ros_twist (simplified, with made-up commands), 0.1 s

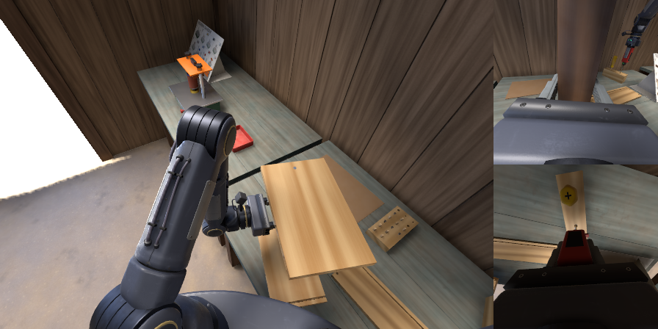R 226 -663 212, 1 0 -100, -50 -86 0, 42. L 412 -39 236, 36 -93 0, -93 -36 2, 60. Base. Head 12 49. Camera 49 13 840, 64 14 -76, 21 -98 0

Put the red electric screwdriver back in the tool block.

right_twist: {linear: {x: 0.001, y: -0.001, z: -0.039}, angular: {x: 0.00, y: 0.00, z: 0.00}}
right_gripper: {position: 0.032}
left_twist: {linear: {x: 0.000, y: 0.000, z: 0.000}, angular: {x: 0.00, y: 0.00, z: 0.00}}
left_gripper: {position: 0.050}
cmd_vel: {linear: {x: 0.000, y: 0.000}, angular: {z: 0.00}}
head: {pan: 0.00, tilt: 0.00}
